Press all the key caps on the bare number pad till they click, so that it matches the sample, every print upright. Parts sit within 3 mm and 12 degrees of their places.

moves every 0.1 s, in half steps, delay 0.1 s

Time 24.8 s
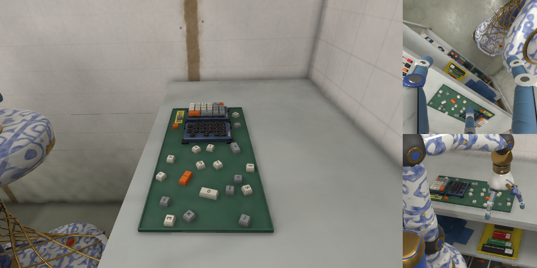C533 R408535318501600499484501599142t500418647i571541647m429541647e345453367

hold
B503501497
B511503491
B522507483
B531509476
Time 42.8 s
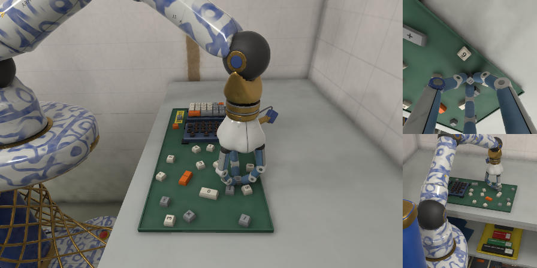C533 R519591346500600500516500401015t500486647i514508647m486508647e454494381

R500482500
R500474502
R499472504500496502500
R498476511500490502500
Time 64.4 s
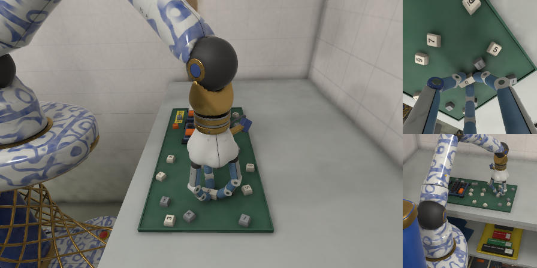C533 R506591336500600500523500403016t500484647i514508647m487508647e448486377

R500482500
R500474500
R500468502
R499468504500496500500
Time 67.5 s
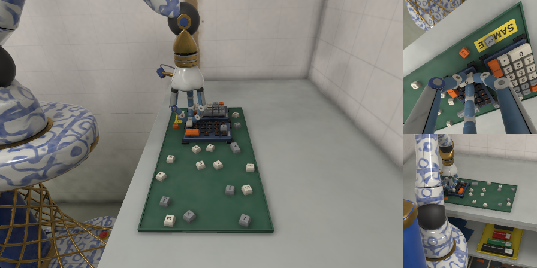C533 R491583401500600500587500549015t500485647i513508646m487507647e428469393

R500506500
R500506498i499498499m505496497
hold
R500500500
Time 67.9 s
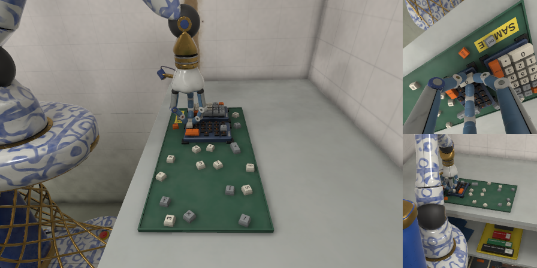C533 R491585401500600500587500549014t500485647i513508646m488507647e429470393

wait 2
Rt500503498i499500499m503497498
Rt500501500i499500500m501499500
R500498500t500499500i501500500m499500500
Rt500499500i501501500m499501500
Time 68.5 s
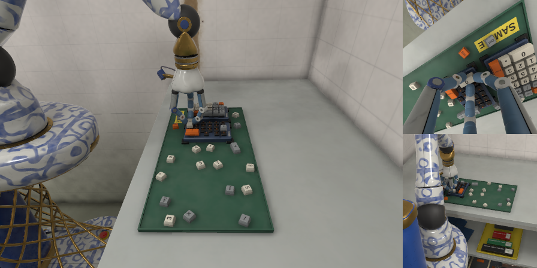C533 R491585401500600500587500549016t500484647i514508646m487508647e429469393

Rt500498500i502501500m498501500
Rt500497500i503501500m498501500
Ri502501500m498501500
Rm497501499
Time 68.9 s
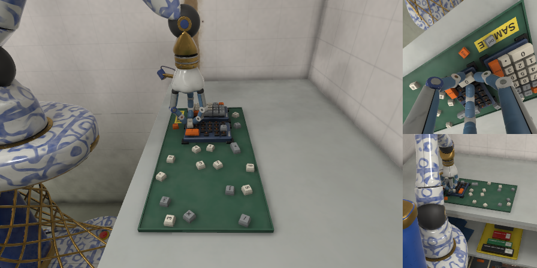C533 R491584401500600500587500549022t500480647i517509646m485509647e429469393

hold
R500494500
R500488500
R500486500
R500488498
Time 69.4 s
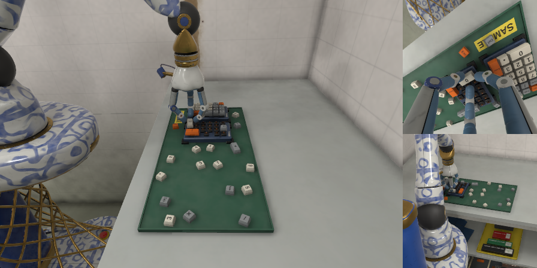C533 R491582401500600500587500549023t500480647i517509646m483510646e428469393

hold
R500498500
hold
hold
R498500492t500504499i498500500m502499500
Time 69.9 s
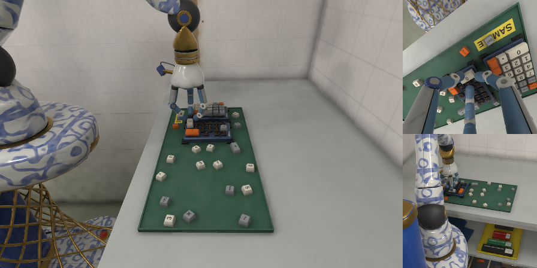C533 R491582401500600500587500549023t500480647i517509646m483510646e427468393

R497500486t500506499i496499500m504498500
Rt500506500
R501500498t500505500i497498500m504498500
Rt500505500i497498500m504498500
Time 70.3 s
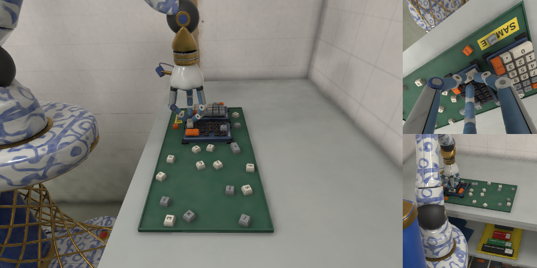C533 R491582399500600500587500549015t500486647i513508646m486508646e427468392

R500502500t500505500i497498501m504498501
R498504500t500505500i497498500m504497500
R500506500t500505500i496498500m504497500
R500504500500506500500t500505500i495497500m505497500
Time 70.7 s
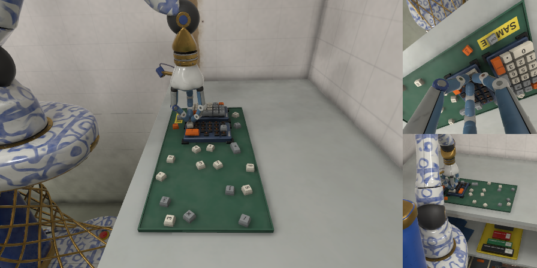C533 R491582399500600500587500549005t500492647i510506647m490506647e428469392

R500502500500514500500t500503500m505497500
R500502500500518500500i495497500
R500504500500518500500t500504498i496497498m505497498
R498508500t500509495i490494494m510494494
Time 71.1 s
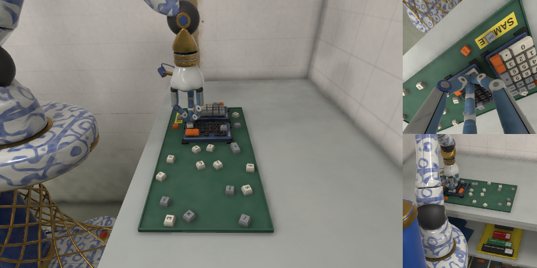C533 R491582399500600500592500539000t500493648i508504648m493504648e427469393

R498512499t500513493i486492490m514491490
R498514499t500513493i485491490m516491490
R500518500m515491490
hold
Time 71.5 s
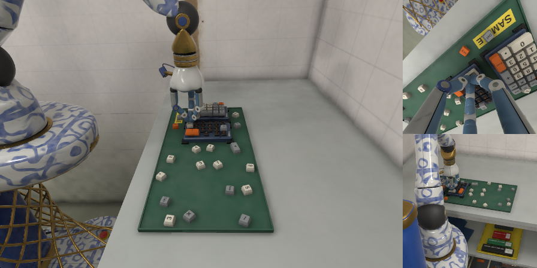C533 R491583399501600500593499537000t500495647i506504647m494504647e428469393

hold
R500508500t500509494i489493492m512492492
R500500500t500497498i500499497m500499497
R503494497500504500500t500483500i512506499m487506499
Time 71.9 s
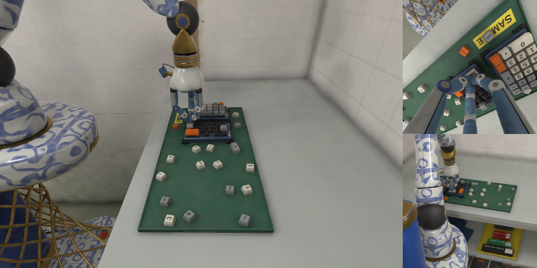C533 R491583399500600500593500537000t500494647i506504646m494504647e428469393

R510490491500508500500t500485499i516509500m483509500
R525492477500516500500t500484501
R543498463500528500500
R564498448500540500500
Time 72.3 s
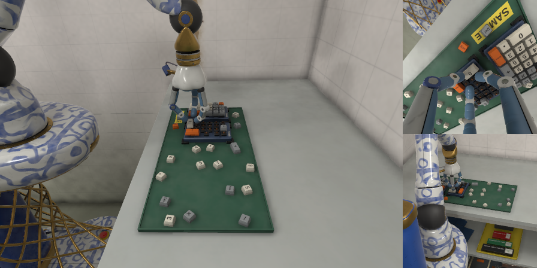C533 R495582396500600500596500528031t500477646i521512646m479512646e430471392

R579498436500550500500t500498500
R583500433500552498500
R581502433500552498500
R567504443500544498500
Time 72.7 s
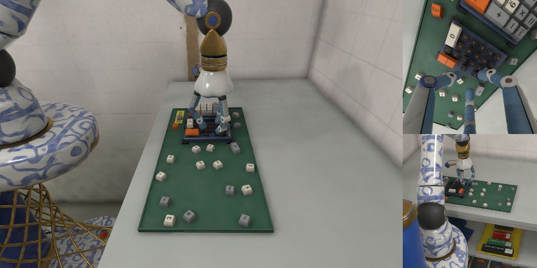C533 R512581382499600500600501491037t500474646i523513646m477513646e443481389

R549510457500532498500
R529518477500518498500
R514524488500508498500
R505520497
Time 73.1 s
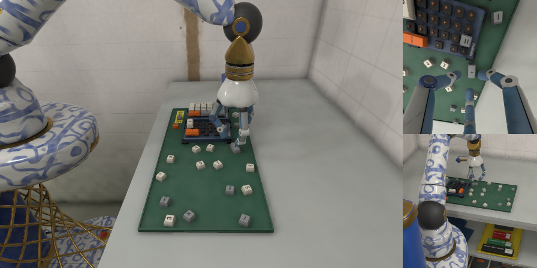C533 R521585374499600501595501470037t500474646i523513646m477513646e449488387

R500514500
R500506500
hold
hold
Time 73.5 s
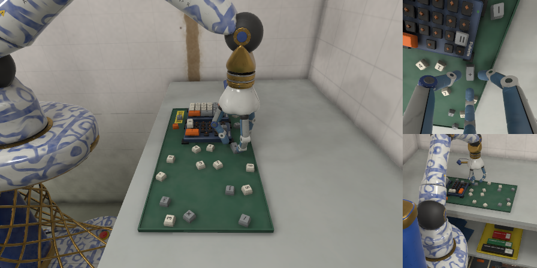C533 R522587374500600500595500470037t500474646i523513646m477513646e449489387

hold
R500510500t500505500i497498500m504498500
R500520500
R500518500t500505500i497498500m504498500
R500512498t500505500i496498500m504498500
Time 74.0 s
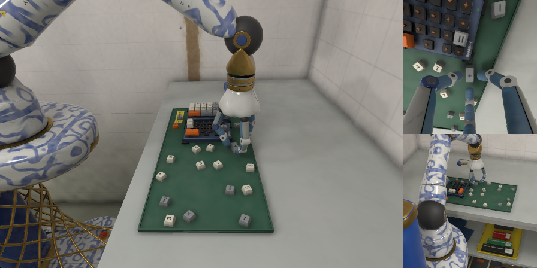C533 R522590374500600500595500470030t500478646i520511646m480512647e450490387

Rt500505500m504498500
Rt500505500i496498500m504498500
Rt500505500i496498500m504497500
Rt500505500m504497500
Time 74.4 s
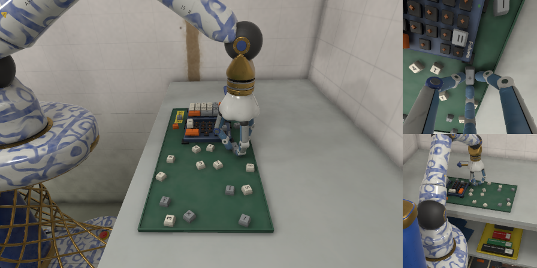C533 R522591373500600500595500470020t500484646i517509646m484509647e450490387

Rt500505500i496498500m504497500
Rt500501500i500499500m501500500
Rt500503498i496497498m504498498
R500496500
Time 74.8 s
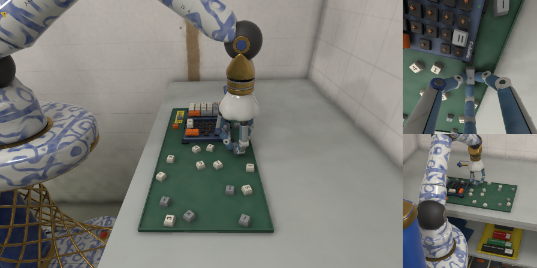C533 R522591373500600500595500470016t500486647i515509647m486508647e450490387

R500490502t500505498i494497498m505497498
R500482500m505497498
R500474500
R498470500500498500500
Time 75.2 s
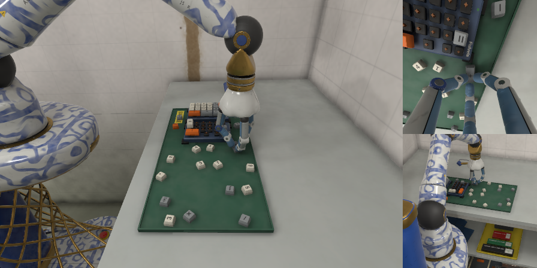C533 R522587374500600500595500470007t500490645i511507645m490506645e449488387

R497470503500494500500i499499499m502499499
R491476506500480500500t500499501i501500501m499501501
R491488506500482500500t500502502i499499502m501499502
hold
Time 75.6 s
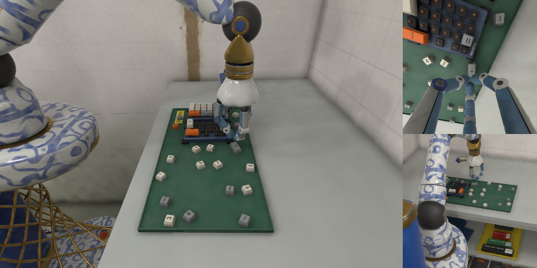C533 R520582375501600500598499479006t500490646i511506646m491505646e447485387

Rt500504501i497498501m503498501
Rt500501500i499499500m501500500
Rt500492499i505502499m494503499
R502500500t500486499i510506499m489506499
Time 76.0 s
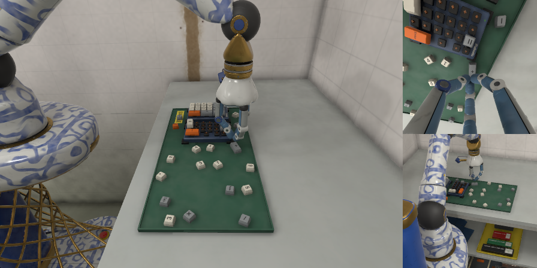C533 R520582375501600500598500479004t500491647i509505647m492505647e447485387

R504500499498502500500t500483500i514508500m485508500
R506500499498504500500t500488500
R506502499500504500500
R505506497500504500500
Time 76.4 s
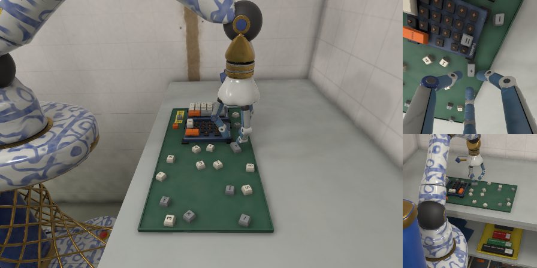C533 R521583374500600500597500477036t500474647i522513647m478513647e448486387

R504512499
R502520500
R500520500
R500514500
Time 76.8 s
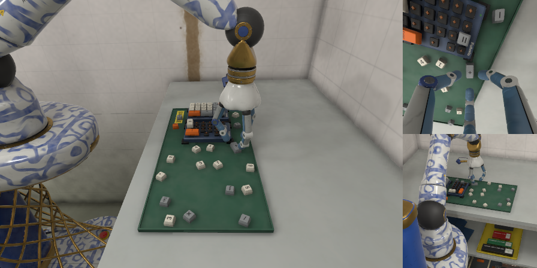C533 R522586374500600500597500476037t500474647i523513647m477513647e449488387

R500506500
hold
R500500500
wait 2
R500510500500502500500t500504500i496498500m504498500
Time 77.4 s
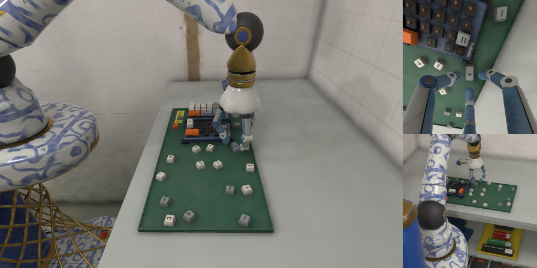C533 R522587374500600500597500476037t500474647i523513647m477513647e449489387

R498518499t500505500m505497500
R498518499t500505500i495497500
R500512500t500505500i495497500m505497500
Rt500505500i495497500m505497500
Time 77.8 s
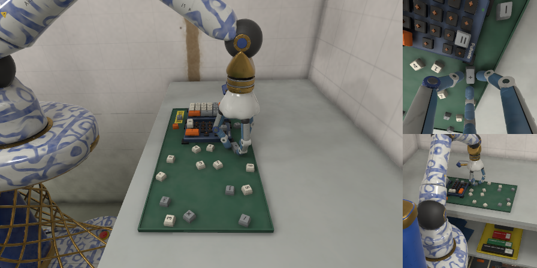C533 R522591374500600500597500475026t500480647i518511647m482510647e450490387

Rt500505500i495497500m505497500
Rt500505500i495497500m505497500
Rt500505500i495497500m505497500
R500500500t500502499i497498498m503499498
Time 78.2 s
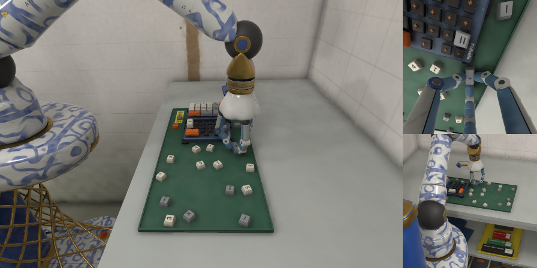C533 R522591374500600500597500475016t500484647i514508648m486508648e450490387

Rt500503498i495497497m505497497
hold
R500496500
R500490500m504498498
R500480500
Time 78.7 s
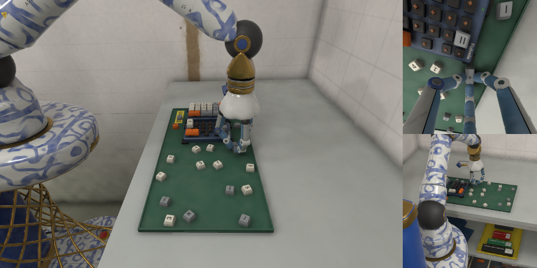C533 R522590374500600500597500475014t500485646i513508646m488507646e450490387

R500474500
R498470500502498500500
R497470503502494501500
R491476506500482502500
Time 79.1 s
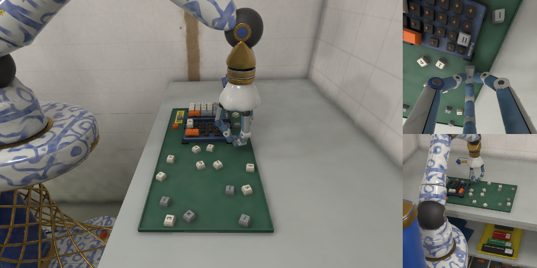C533 R522584374500600500597500477014t500485646i513508646m488507646e448487386

R484486512500466500500
R474492519500446500500i497497498m502499499
R466498522500432502500
R465500525500424502500
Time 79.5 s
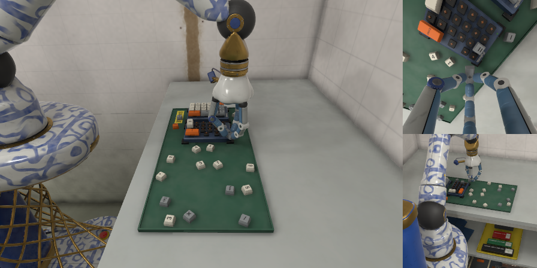C533 R516582378500600500599500515014t500485646i513508646m488507646e444482385

R463500527500418502500
R461500528500418502500
R463500527500422502500
R471500523500436502500
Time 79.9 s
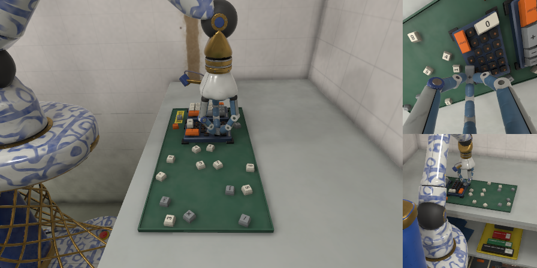C533 R508582384500600500572500570014t500485646i513508646m488507646e439476383

R477498516500450502500
R486500510500468500500
R491500506500484500500t500504498i498496498m501499499
hold
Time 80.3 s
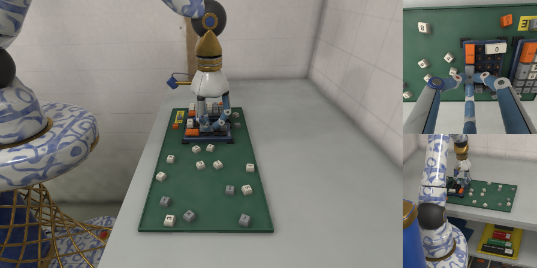C533 R505582387500600500551500586014t500485646i513507646m488507646e437474383

hold
hold
R502506500
R502510500
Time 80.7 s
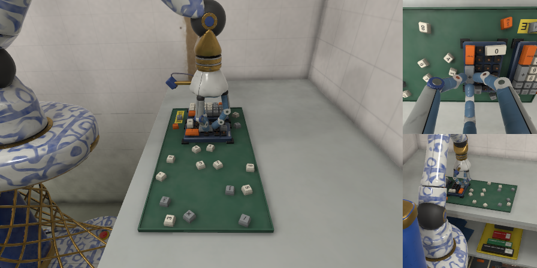C533 R505582387500600500551500586014t500485646i514507646m488507646e437474383

R502512500
R500510500
R500506500
hold
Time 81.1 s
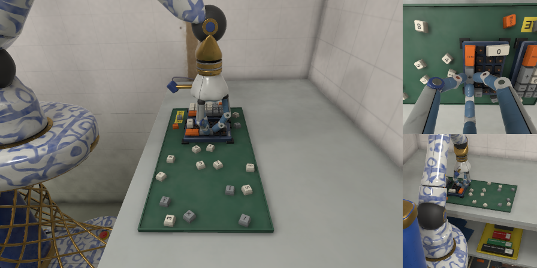C533 R505585387500600500551500586014t500485646i514507646m488507646e438475383

hold
Rt500502499i498498499m500499500
R500498500t500501500i499499500m500499500
R500492500t500499500i501500500m499500500
R500488500t500499500i501501500m499501500
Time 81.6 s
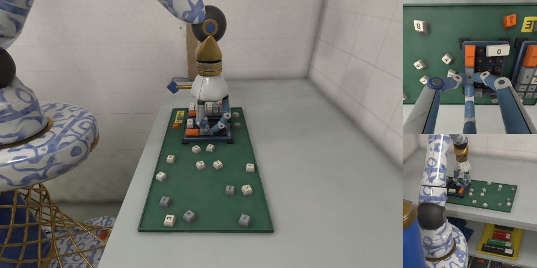C533 R505584387500600500551500586015t500484646i514508646m487507646e438475383

R500486500t500498500i502501500m498502500
R500488500
R500492500
Rt500499500m498501500
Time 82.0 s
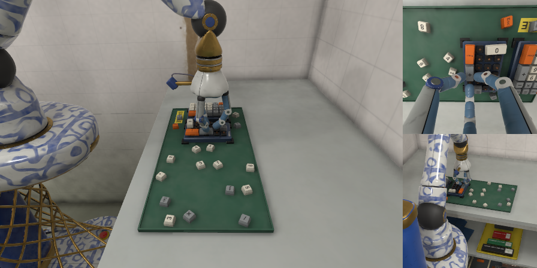C533 R505582387500600500551500586019t500482647i516509647m486508646e437474383

Rt500499500i501501500
Rt500499500
Rt500499500m499501501
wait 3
R490500500t500505500i496498500m505497500
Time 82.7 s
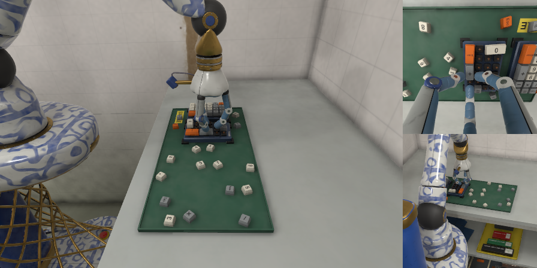C533 R505582387500600500551500586022t500481647i517509647m484510647e437474383

R484500500
R487500499t500505500i496498500m505497500
Rt500505500i495497500m505497500
R500502500t500505500m505497500
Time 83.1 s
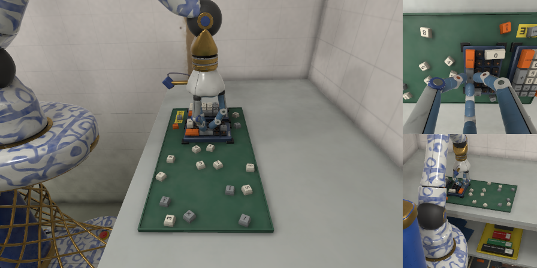C533 R503582387500600500551500586011t500487647i512507647m489507647e435473382

Rt500505500i495497500m505497500
R500502500t500505500i495497500m506497499
R500504500t500505500i495497500m505497499
R500510500t500503500m502499499
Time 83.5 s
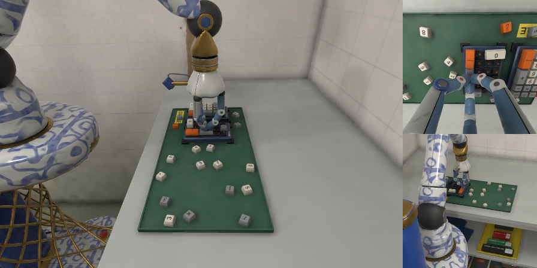C533 R503582387500600500551500586000t500492647i508504648m494504648e436473382

R498514500t500505498i494497497m507496497
R498516500t500507496i492495495m509495495
R500518500t500511494i487493492m514492492
Rt500512493i485491490m516490490
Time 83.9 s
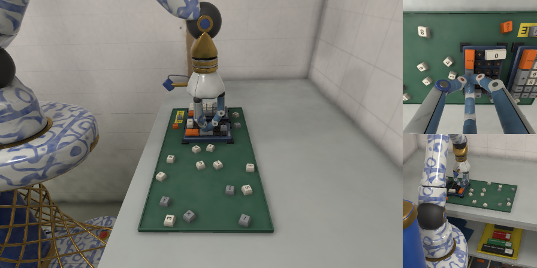C533 R503583387501600500551500586000t500493647i506503647m494503647e436473383

hold
Rm516491490
Ri485492491
R498514499i486492491m515491491
R498506499t500506496i491495494m509495494
R496498501500498502500t500496499i502501498m498501498
R493492504500496502500t500489500i509506500m490505500
